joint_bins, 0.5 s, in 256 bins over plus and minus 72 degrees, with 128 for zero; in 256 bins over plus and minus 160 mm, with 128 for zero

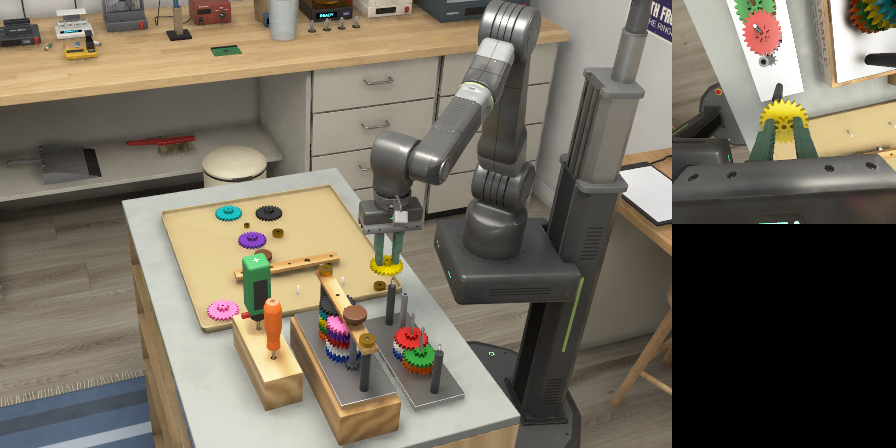R joints -53 27 79 1 75 -42, 375 346 160, 0 -1 -100, 100 8 0, 21. Torso joints 393. Base. Camera 657 1629 1084, -12 -83 -55, -99 12 3

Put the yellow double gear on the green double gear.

112 142 106 128 136 146 1 128 128 128 128
